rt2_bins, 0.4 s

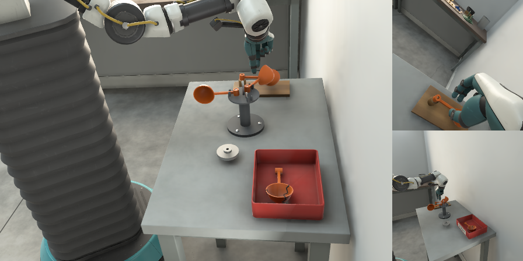R 579 -250 85, 0 0 -100, 51 86 0, 21, tips 15 29 125, 24 65 126, 6 65 125, -10 40 66, -22 39 60. Base. Camera 112 -1187 635, 22 78 -59, 93 -35 -13

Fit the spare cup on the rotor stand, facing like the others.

0 128 129 105 128 128 128 199 128 128 128 128 128 128 128 128 128 128 128 128 128 128 128 128 128 128
